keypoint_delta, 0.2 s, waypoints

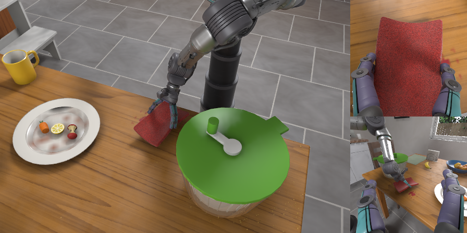R -134 400 847, 27 7 -96, -96 -11 -27, 83, tips 0 -50 96, 8 49 97, -8 49 97. L -39 650 549, -34 82 -46, -76 5 64, 83, tips 0 48 96, 8 -47 97, -8 -51 96. Camera 1498, 0 76 65, 100 0 0

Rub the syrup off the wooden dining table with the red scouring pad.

R500500500 L513504530502501495506501501t500499500i500500500m500502500
